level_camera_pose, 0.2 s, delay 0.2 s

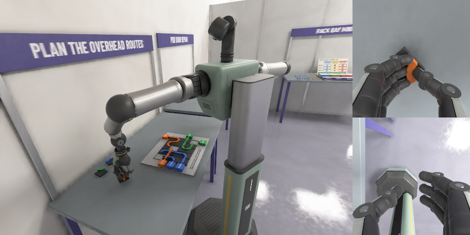R 506 587 1339, 5 100 -1, 99 -5 -9, 26, tips 0 -23 145, 23 21 146, 0 21 146, -23 21 146. L -330 668 733, -5 100 1, 97 5 -22, 6, tips 0 10 144, 23 -6 145, 0 -14 146, -23 -7 146. Base. Camera 1550, -2 41 91, 100 6 0
R627647585505600499599495491026t500500500i500500500m500500500r500500500 L417667433495600501597505478006t500500500i500500500m500500500r500500500 B500500500

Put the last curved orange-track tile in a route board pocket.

L432663451497600503570504428000t500481489i500510496m500513495r500510496
